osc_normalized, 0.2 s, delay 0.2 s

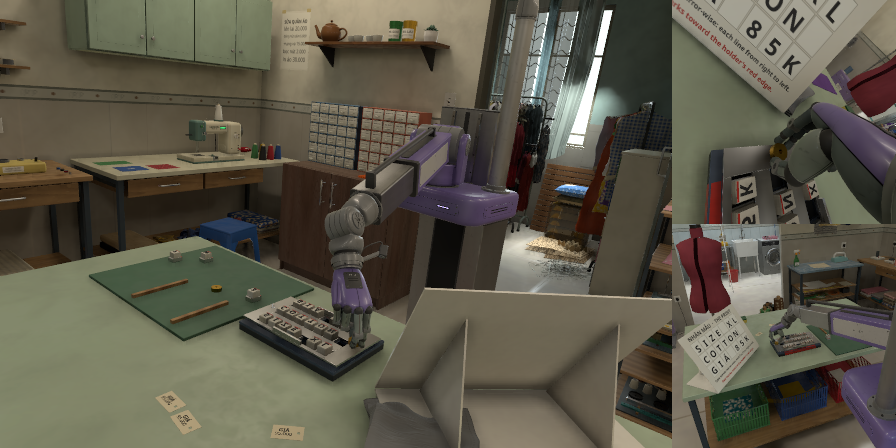R 728 314 55, 0 0 -100, 53 85 0, 18, tips 15 30 122, 24 62 122, 6 64 122, -8 29 64, -17 31 57. Base. Camera 1357 857 518, -68 -68 -27, -72 69 8

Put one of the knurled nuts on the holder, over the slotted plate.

[-0.001, 0.001, -0.003, 0.000, 0.000, 0.000, 0.93, 0.000, 0.000, 0.000, 0.000, 0.000, 0.000, 0.000, 0.000, 0.000, 0.000, 0.000, 0.000, 0.000, 0.000, 0.000, 0.000, 0.000, 0.000]
